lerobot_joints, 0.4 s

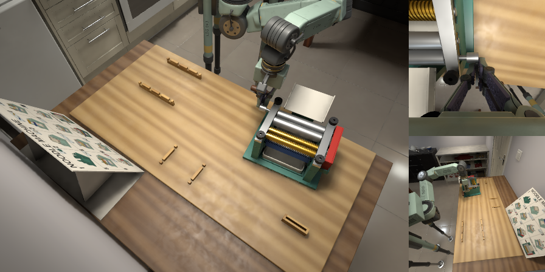R joints -83 110 68 112 63 101 -19, 603 147 130, 0 -1 -100, -29 -96 1, 5. Torso joints 587. Base. Camera 1198 98 795, -53 -14 -83, -20 98 -3
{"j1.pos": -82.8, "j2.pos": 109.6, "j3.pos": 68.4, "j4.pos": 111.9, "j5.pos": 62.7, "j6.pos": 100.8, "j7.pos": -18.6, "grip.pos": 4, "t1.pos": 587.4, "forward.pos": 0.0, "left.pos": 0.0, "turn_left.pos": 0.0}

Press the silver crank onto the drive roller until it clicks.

{"j1.pos": -82.6, "j2.pos": 110.2, "j3.pos": 68.3, "j4.pos": 112.7, "j5.pos": 62.6, "j6.pos": 100.5, "j7.pos": -20.1, "grip.pos": 0, "t1.pos": 587.5, "forward.pos": 0.2, "left.pos": 0.4, "turn_left.pos": 0.1}
